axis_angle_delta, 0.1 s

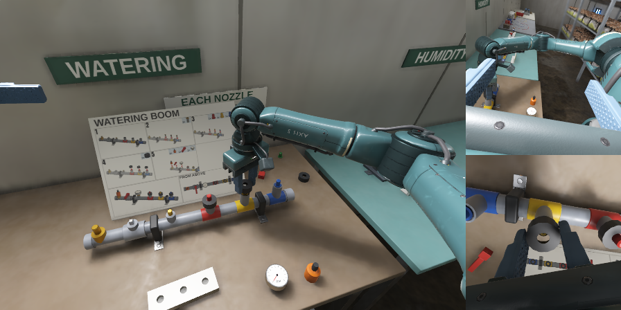R 508 -174 129, 0 -1 -100, -39 92 -1, 37. L 362 141 449, -8 -99 -7, -100 8 0, 110. Base. Camera 113 -24 548, 77 -22 -60, -28 -96 0

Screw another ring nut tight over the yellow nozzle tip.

right position: 0.0 0.0 -1.2; gripper: 3.3
left position: 0.0 0.0 0.0
base: 0.0 0.0 0.0
